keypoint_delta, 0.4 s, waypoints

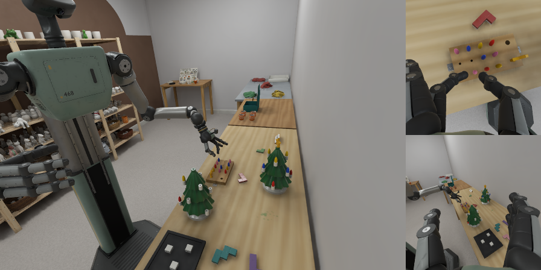R -339 195 352, 72 11 69, 69 3 -73, 126, tips 0 -75 145, 23 74 147, 0 74 147, -23 74 147. L 24 592 1000, 40 85 -34, -64 -1 -77, 19, tips 0 19 145, 23 -100 131, 0 -18 146, -23 -101 131. Base. Camera 688, -4 42 91, 100 9 0

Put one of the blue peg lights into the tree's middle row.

R500500500501500501501500501 L517520525496501496502501503t500500500i500497497m500499500r500498498 B500500500
